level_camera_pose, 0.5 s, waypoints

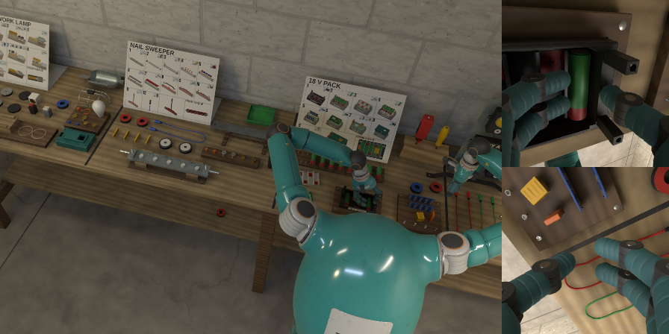R 828 1319 1045, 0 100 0, 61 0 79, 15, tips 0 -17 145, 12 16 147, -12 16 147. L 554 1442 1074, 42 90 -10, 88 -43 -21, 24, tips 0 21 146, 12 -20 147, -12 -20 147. Base. Camera 1485, 5 76 65, 100 -6 0
R707830511500600500561500579015t500500500i500500500m500500500 L638861518542590490588457479024t500500500i500500500m500500500 B500500500

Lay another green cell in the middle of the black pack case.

L637850520540591490588458479024i500499500m500499500
